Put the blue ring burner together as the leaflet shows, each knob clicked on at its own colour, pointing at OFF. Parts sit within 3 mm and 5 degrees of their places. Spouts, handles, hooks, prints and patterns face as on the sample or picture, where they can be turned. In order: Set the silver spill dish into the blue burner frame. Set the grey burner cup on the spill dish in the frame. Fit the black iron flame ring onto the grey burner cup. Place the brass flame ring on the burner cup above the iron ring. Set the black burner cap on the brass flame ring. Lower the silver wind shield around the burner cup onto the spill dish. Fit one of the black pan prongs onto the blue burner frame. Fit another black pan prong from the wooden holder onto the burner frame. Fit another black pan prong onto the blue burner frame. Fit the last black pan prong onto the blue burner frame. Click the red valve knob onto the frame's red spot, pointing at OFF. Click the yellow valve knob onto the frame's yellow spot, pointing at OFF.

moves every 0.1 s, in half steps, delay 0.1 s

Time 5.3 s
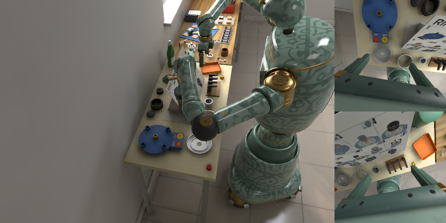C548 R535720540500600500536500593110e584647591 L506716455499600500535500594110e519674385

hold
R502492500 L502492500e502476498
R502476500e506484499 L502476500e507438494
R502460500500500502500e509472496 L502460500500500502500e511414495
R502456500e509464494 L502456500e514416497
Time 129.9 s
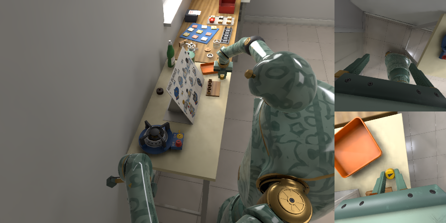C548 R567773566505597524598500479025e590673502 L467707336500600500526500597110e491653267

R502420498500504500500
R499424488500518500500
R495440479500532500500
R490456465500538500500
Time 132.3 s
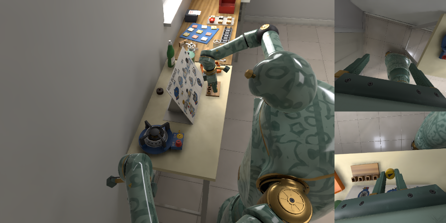C548 R548749509524597497488500401025e599663502 L467707336500600500526500597110e491653267

R470498447500538500500e475498506
R468498446498540500500
R466498450500540500500
R468500448500538500500
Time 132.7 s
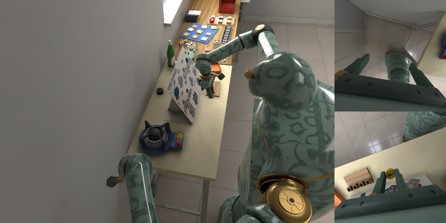C548 R540749496522597490457500410025e593663503 L467707336500600500526500597110e491653267

R466498450500538500500
R464498450498538500500
R465500452500538500500
R463500453500538502500
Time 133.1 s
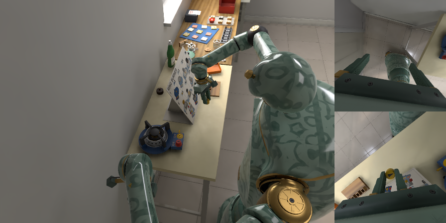C548 R533749485519597484433500425025e587664503 L467707336500600500526500597110e491653267

R461498453500540502500
R461498453500540500500
R459498454500538500500
R459500456498538500500
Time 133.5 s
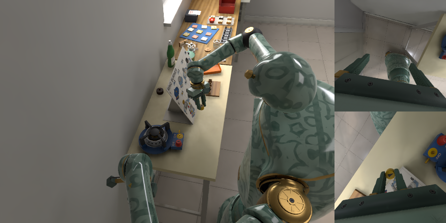C548 R525749477514597480417501444025e583666503 L467707336500600500526500597110e491653267

R458500458498540500500
R458500458500540500500
R458502458500538502500e466504493
R458504456500538502500
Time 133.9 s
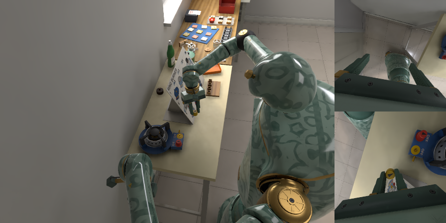C548 R515749467507597477404501474025e574668501 L467707336500600500526500597110e491653267

R458504458500540500500
R460506460500538500500
R460510458500538500500
R458514458500540500500
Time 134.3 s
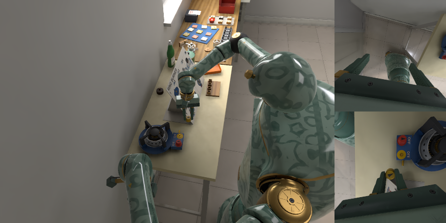C548 R506751458500597476400500502025e566670499 L467707336500600500526500597110e491653267

R461520462500540500500
R466526467500538502500
R472532473500536502500
R482530483500528500500
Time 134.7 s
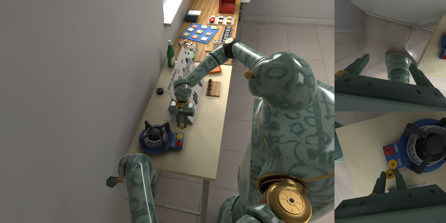C548 R498756450493597477405500530025e560676496 L467707336500600500526500597110e491653267

R492524492500518500500
R500514498500510502500
R500504500
hold
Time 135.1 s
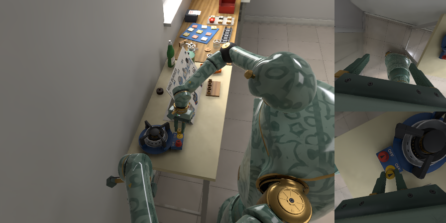C548 R496760448490597478409500541025e559678495 L467707336500600500526500597110e491653267

hold
hold
R502506498500502500500
R503516495
R501522496500502500500
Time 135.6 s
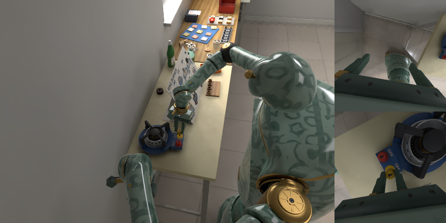C548 R496761448490597478409500542025e559678495 L467707336500600500526500597110e491653267

R500524498
R502522500
R502520502
R500518500
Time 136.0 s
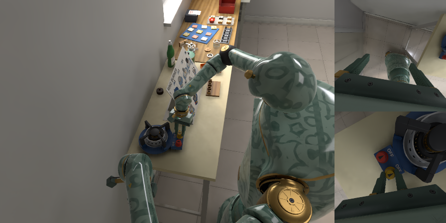C548 R496766448490597478409500542025e558681494 L467707336500600500526500597110e491653267

R500518500
R500524500
R500532500
R502536500
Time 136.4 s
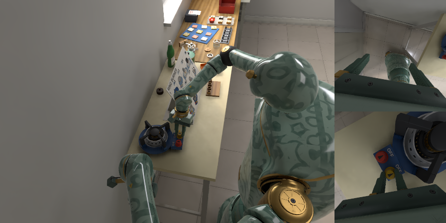C548 R496766448489597478409500542025e558682494 L468707336499600500526500597110e491653267

R502542500
Re490514492
R500542500
hold
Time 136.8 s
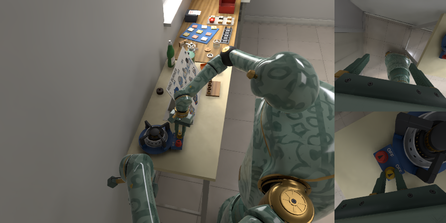C548 R496767448489597478409500542025e558681494 L468707336499600501526500597110e491653267

hold
R500534500
R500528500
R500518498
R500508498
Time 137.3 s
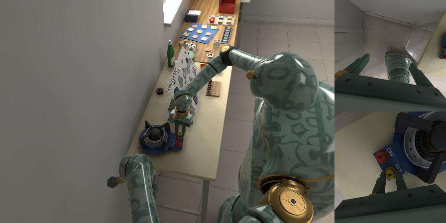C548 R496767448489597478409500542025e558681494 L468707336499600500526500597110e491653267

R500502498
R500494498
hold
hold
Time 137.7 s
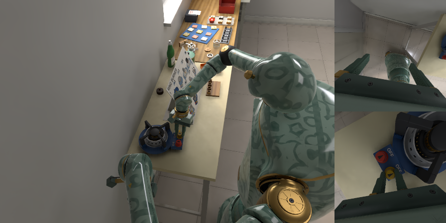C548 R496767448490597478409500542025e558681494 L467707336500600500526500597110e491653267

hold
hold
R500492498500500500513
hold
hold
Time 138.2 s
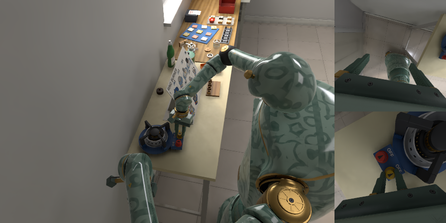C548 R496767448490597478409500542025e558681494 L467707336500600500526500597110e491653267

hold
R502500502
R502486502
R502468500
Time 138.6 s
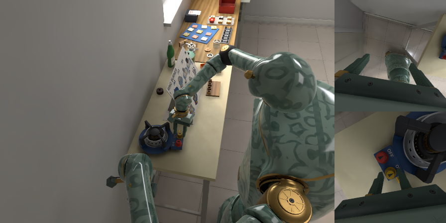C548 R496766448490597478409500542038e558680494 L467707336500600500526500597110e491653267

R500448500
R502430500
R504422499
R512424497
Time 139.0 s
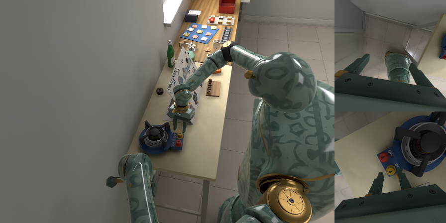C548 R496755448489597478409500542038e560676496 L467707336500600500526500597110e491653267

R529426492e524460515
R550428487
R566434483
R574442482
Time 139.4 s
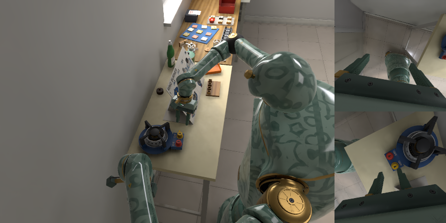C548 R504738446489597478410500543038e568667500 L467707336500600500526500597110e491653267

R562454484
R544468488
R523484495
R510494498
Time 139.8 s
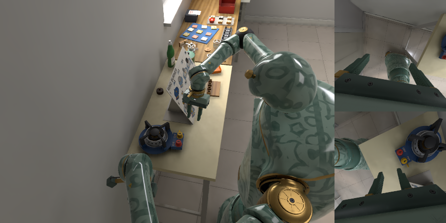C548 R515729443489597478410500543038e576664502 L467707336500600500526500597110e491653267

hold
hold
hold
hold
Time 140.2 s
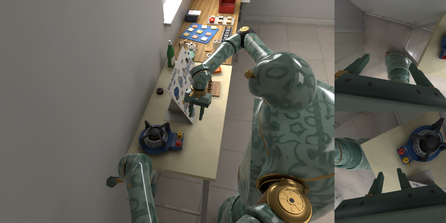C548 R516728443490597478409500543038e576664502 L467707336500600500526500597110e491653267

hold
hold
hold
hold
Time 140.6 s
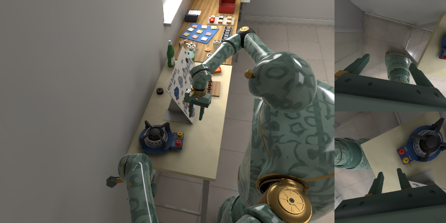C548 R516728443490597478409500542038e576664502 L467707336500600500526500597110e491653267

hold
hold
hold
hold
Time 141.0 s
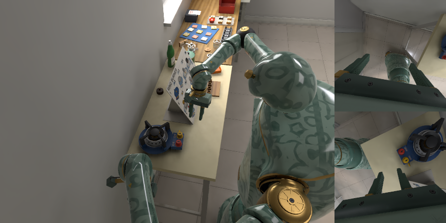C548 R516728443490597478409500542038e576664502 L467707336500600500526500597110e491653267

done
